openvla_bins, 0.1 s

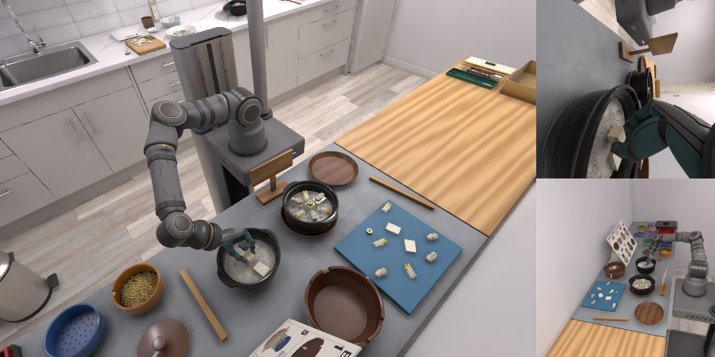R -54 204 721, 48 81 33, 63 -58 51, 8, tips 13 25 105, 13 56 105, 5 37 59. Base. Camera 727, -5 -69 -72

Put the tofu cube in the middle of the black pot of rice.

128 128 128 128 128 128 0 128 128 128 128 128 128 128 128 128 128 128 128
